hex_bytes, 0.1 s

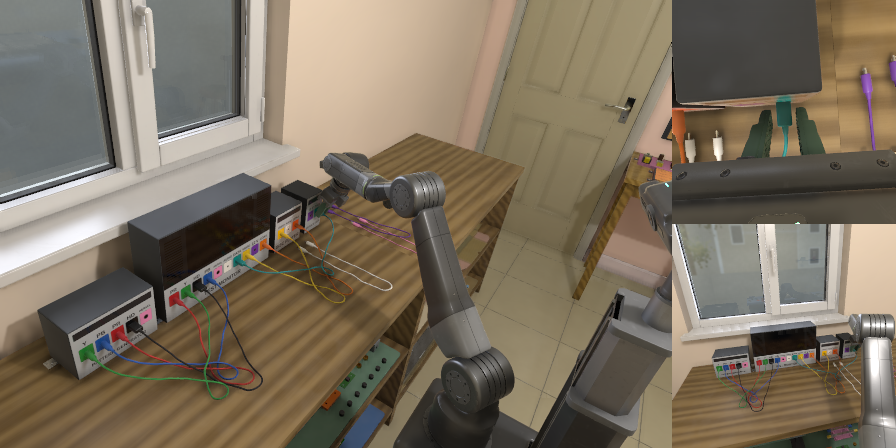R 41 779 1360, -36 90 24, 56 0 83, 26. Base. Camera 851, 6 52 85, 99 -11 0

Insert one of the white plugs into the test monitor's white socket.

8047F47B1800800800C40800800800
